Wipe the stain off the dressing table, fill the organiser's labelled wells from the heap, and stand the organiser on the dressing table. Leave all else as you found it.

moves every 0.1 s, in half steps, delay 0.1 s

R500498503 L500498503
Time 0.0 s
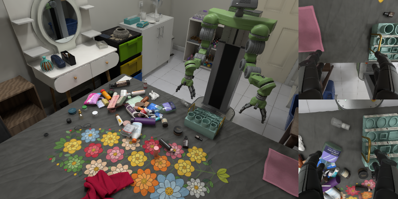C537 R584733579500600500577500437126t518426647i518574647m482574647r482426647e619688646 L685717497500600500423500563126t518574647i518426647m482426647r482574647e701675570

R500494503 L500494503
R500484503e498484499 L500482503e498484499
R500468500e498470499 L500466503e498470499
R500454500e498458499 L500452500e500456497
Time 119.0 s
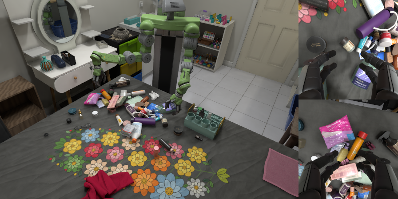C537 R399738617500600500545500589047t519468646i518531646m482532647r482468646e462694658 L552750541473596497423480561061t518539647i518462647m482462647r482538647e587695619

L472526484514438480500
L472526484512438479500
L474524484508442478500
L474522484504446480500
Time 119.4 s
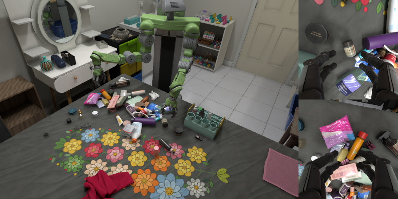C537 R399738617500600500545500589047t519468646i518531646m482532647r482468646e462694658 L546756538489599500403489520061t518539647i518462647m482462647r482538647e580690612

L479518488501456483500
L485512493499468489500
L494506498499484494500
hold
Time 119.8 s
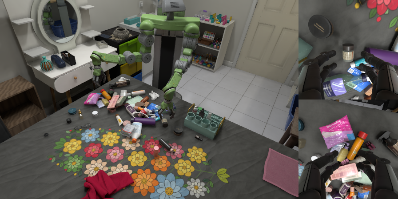C537 R399738617500600500545500589047t519468646i518531646m482532647r482468646e462694658 L543759535500600500400500491061t518539647i518462647m482462647r482538647e572686606

hold
hold
hold
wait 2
L502514501
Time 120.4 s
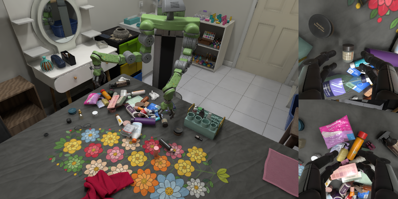C537 R399738617500600500545500589047t519468646i518531646m482532647r482468646e462694658 L543759535500600500400500491061t518539647i518462647m482462647r482538647e572686606

L500530503
L500550503497500500500
L500562503
L502564504
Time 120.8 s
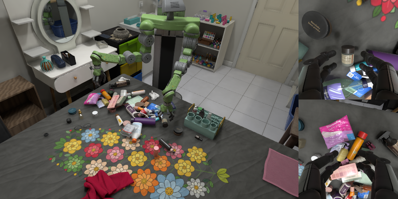C537 R399738617500600500545500589047t519468646i518531646m482532647r482468646e462694658 L542767535500600499400500491061t518539647i518462647m482462647r482538647e572689606

L502554501
L502542501
L502528501
L502514501
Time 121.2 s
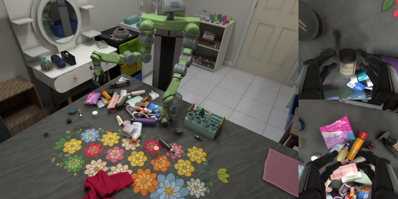C537 R399738617500600500545500589047t519468646i518531646m482532647r482468646e462694658 L542778535500600499400500491061t518539647i518462647m482462647r482538647e571694605

Le503550505
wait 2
Lt500497500i500503500m500503500r500497500
Lt500495500i500505500m500505500r500495500
Lt500495500i500505500m500505500
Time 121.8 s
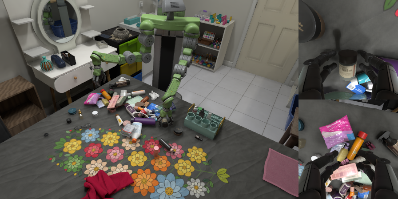C537 R399738617500600500545500589047t519468646i518531646m482532647r482468646e462694658 L542779535500600499400500491058t518537647i518463647m482463647r482537647e571695604

Lt500495500i500505500m500505500r500495500
Lt500495500i500505500m500505500r500495500
Lt500494500i500505500m500505500r500495500
Lt500494500i500506500m500505500r500495500
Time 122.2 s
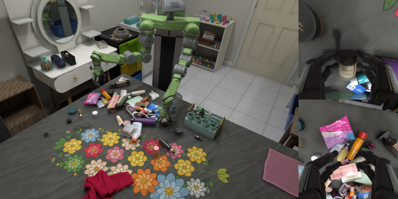C537 R399738617500600500545500589047t519468646i518531646m482532647r482468646e462694658 L542779535500600499400500491046t518531647i518469647m482469647r482531647e571695604

Lt500499500i500501500m500505500r500495500
Lt500498499i500503499m500502499r500498499
Lt500490497i500514496m500513496r500487496
Lt500482494i500525492m500524492r500477492
Lt500477492i500532488m500531489r500470489
L502494501
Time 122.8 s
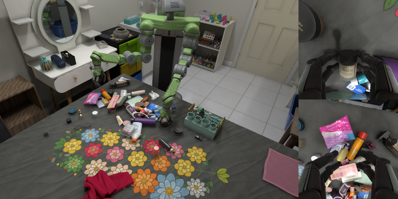C537 R399738617500600500545500589047t519468646i518531646m482532647r482468646e462694658 L542780535500600499400500491041t518528646i518471646m482472646r482528646e571695604

L502480501i500531489m500529490e502502501
L502460501e503504505
L506434505503502503500e509506510
L515416507506504508500e518504507
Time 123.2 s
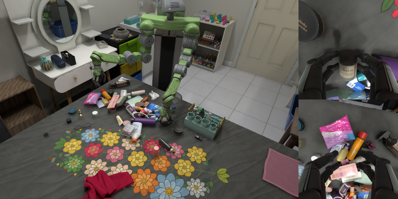C537 R399738617500600500545500589047t519468646i518531646m482532647r482468646e462694658 L542776535500600499400500491040t518527646i518471646m482473646r482528646e572695605

L534426515513510516500e534502503
L553442524518518525500
L575446532519530537500
L579438537517536545500e575492507
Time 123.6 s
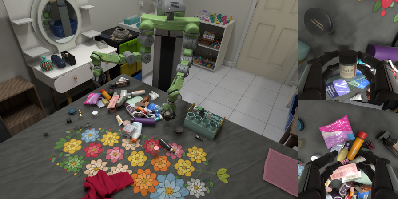C537 R399738617500600500545500589047t519468646i518531646m482532647r482468646e462694658 L548761538490599506401490498040t518527646i518471646m482473646r482528646e579696608

L548424540510536547500e558492509
L512414539500534547500
L512420536493534549500
L539434535486534554500
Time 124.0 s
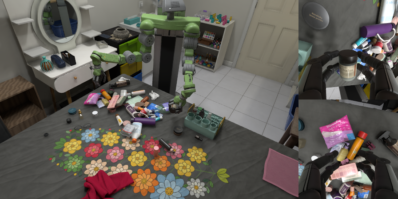C537 R399738617500600500545500589047t519468646i518531646m482532647r482468646e462694658 L557746546462591518411459521040t518527646i518471646m482473646r482528646e591694611

L574450530480530556500
L596464528474526556500
L612476525467520556500
L616482524461514553500e570522532
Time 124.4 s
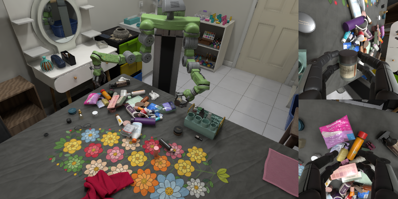C537 R399738617500600500545500589047t519468646i518531646m482532647r482468646e462694658 L572734552431571516443434548040t518527646i518471646m482473646r482528646e607695620

L617488525455510548500e567526532
L616492524450506544500e561524530
Re498498499 L611498523447500539500e557528529
L606504523444494536500
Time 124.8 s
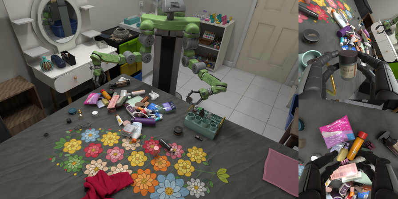C537 R399738617500600500545500589047t519468646i518531646m482532647r482468646e462694658 L592731556413550503466437570040t518527646i518471646m482473646r482528646e617699625

L599514525442490532500
L589522527443488528500
L572540529442484522500
L554556532441480518500
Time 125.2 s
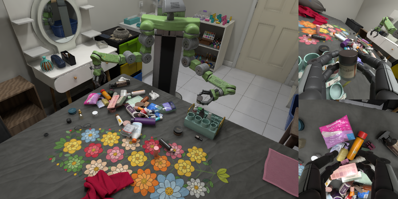C537 R399738617500600500545500589047t519468646i518531646m482532647r482468646e462694658 L613733560405524482473464589040t518527646i518471646m482473646r482528646e627706632

L520574532450480513500
L491580529461482509500
L474574522475488505500
L472562515485492503500
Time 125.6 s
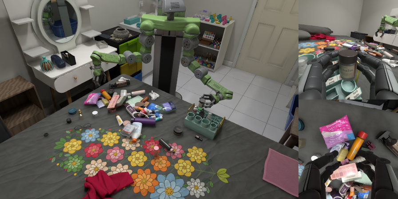C537 R399738617500600500545500589047t519468646i518531646m482532647r482468646e462694657 L619747565407504463463494593040t518527646i518471646m482473646r482528646e626720640

L481548507
L492540504
L499522502
hold
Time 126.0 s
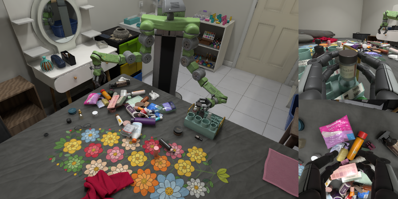C537 R399738617500600500545500589047t519468646i518531646m482532647r482468646e462694657 L615759567408499460460499592040t518527646i518471646m482473646r482528646e624725642

L499498502
hold
hold
hold
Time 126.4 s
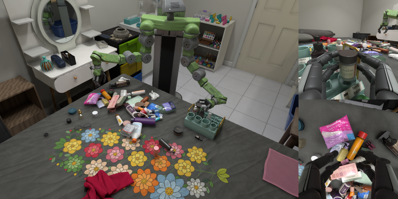C537 R399738617500600500545500589047t519468646i518531646m482532647r482468646e462694657 L615759567408500460460499592040t518527646i518471646m482473646r482528646e624725642

L502504501494500501500e508488491
L500510500490500499500
L500516500492500501500
L499522502
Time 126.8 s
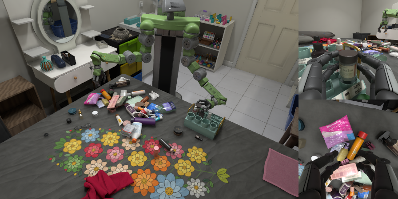C537 R399738617500600500545500589047t519468646i518531646m482532647r482468646e462694657 L615760567408498460460503592040t518527646i518471646m482473646r482528646e625724641

L500528503500500500500
L502530501
L502518501
L500506500
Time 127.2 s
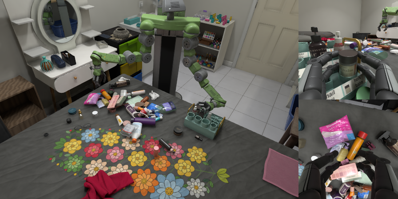C537 R399738617500600500545500589047t519468646i518531646m482532647r482468646e462694657 L615766567408497460460504592040t518527646i518471646m482473646r482528646e628725638

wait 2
Lt501484495i499523493m499522493r499477493
Lt500494499i500508499m500508499r500492499
Lt500501500i500499500m500499500r500501500
Lt500501500i500499500m500499500r500501500
Lt500502500i500499500m500499500r500502500
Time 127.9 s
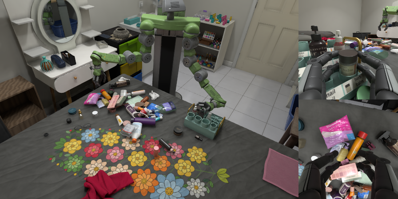C537 R399738617500600500545500589047t519468646i518531646m482532647r482468646e462694657 L615766567408498460460504592043t518529647i518469647m482471647r482529646e628725638

Lt500502500i500499500m500498500r500502500
Lt500504500i500497500m500496500r500504500
hold
L500500503t500502500
Li500500499m500497500r500501500
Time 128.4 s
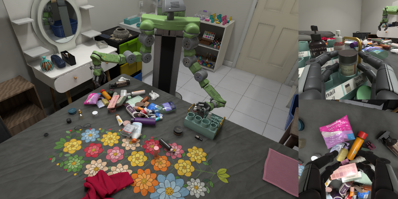C537 R399738617500600500545500589047t519468646i518531646m482532647r482468646e462694657 L615766567408498460460504592051t518533647i518466647m482468647r482533646e628725638

L503500503m500497499r500499500
L513496506r500499500
L527488512
L547476521i500500501m500499500
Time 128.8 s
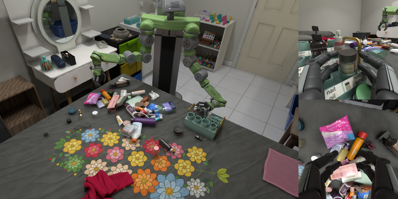C537 R399738617500600500545500589047t519468646i518531646m482532647r482468646e462694657 L617766568408498460460504592050t518533647i518467646m482466646r482533646e628725638

L561466530m500500501r500501500e532480506
L556462526m500501501e525484508
L537466518t500501500e515490507
L516478508i500499500e506492502
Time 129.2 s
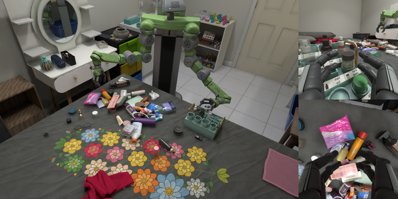C537 R399738617500600500545500589047t519468646i518531646m482532647r482468646e462694658 L628760573408498460460504591051t518533647i518467647m482466647r482533646e634722640

L505490504
hold
hold
hold
L486488501t500495500i500506500m500506500r500495500
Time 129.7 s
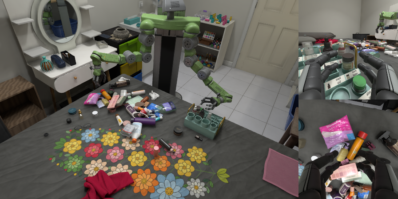C537 R399738617500600500545500589047t519468646i518531646m482532647r482468646e462693658 L629758573408498460460504592052t518534647i518466647m482466647r482534646e634720640

L470476501503502500500t500489500i500511500m500511500r500489500
L450460500506504499500t500488500i500512500m500512500r500489500
L435450500507506498500t500497499i500505499m500506499r500495499
L422444497508508496500t500490497i500515495m500515495r500486496
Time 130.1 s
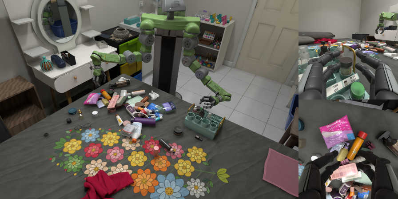C537 R399738617500600500545500589047t519468646i518531646m482532647r482468646e462693658 L621752573408500462462501592031t518523647i518476647m482476647r482524646e625721645

L414444494511510496500t500498500i500503500m500502500r500497500
L410450490515512494500t500493499i500509498m500509498r500492498
L408458488519514493500t500502501i500496502m500495502r500504502
L405468486520516491500t500502501
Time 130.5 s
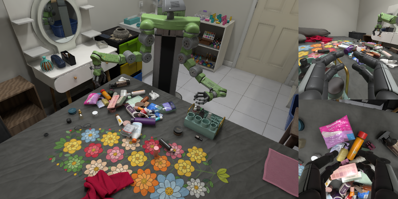C537 R399738617500600500545500589047t519468646i518531646m482532647r482468646e462694658 L603742572405508469468494595018t518518645i518484645m482484645r482517644e614719649

L402476483522516487500i500495502
L397484480523514482500
L394492477524514478500
L390504476523512472500
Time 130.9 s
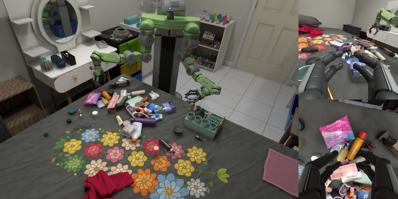C537 R399738617500600500545500589047t519468646i518531646m482532647r482468646e462693657 L585738569404520480476483596025t518521646i518479646m482479646r482521646e609717649

L390512476520510470500
L391522474515506466500
L394528474509504464500
L396536478501500464500
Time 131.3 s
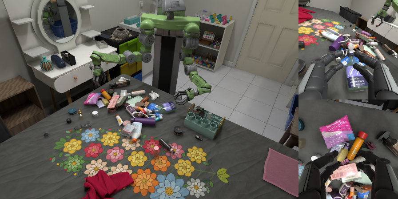C537 R399738617500600500545500589047t519468646i518531646m482532647r482468646e462693658 L562741564410542492479473594026t518521646i518479647m482479646r482521646e603715645

L397542480493496465500
L402546483486494470500
L409546484481492473500
L424544488478492482500
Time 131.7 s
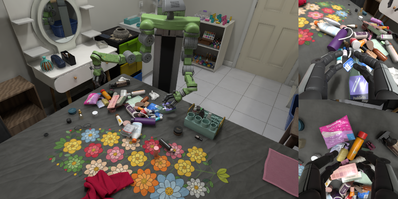C537 R399738617500600500545500589047t519468646i518531646m482532647r482468646e462693658 L540749560422562489472482594026t518521646i518479647m482479646r482521646e596717644

L440540494479494488500
L457534498484496494500
L472526500488496498500
L489514501
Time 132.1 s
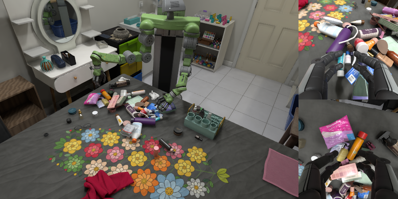C537 R399738617500600500545500589047t519468646i518531646m482532647r482468646e462693658 L527758558430567478468498595026t518521646i518479647m482479646r482521646e592720646

L497504503497500500500
L502500501
hold
hold
hold
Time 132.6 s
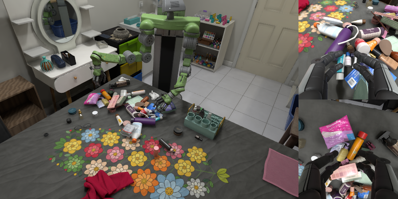C537 R399738617500600500545500589047t519468646i518531646m482532647r482468646e462693658 L525760558430567475467500594026t518521646i518479647m482479646r482521646e592722648

hold
Lt500491501i500505501
hold
Lt500490500i500505501
Lt500493499i500507500
Li500507499
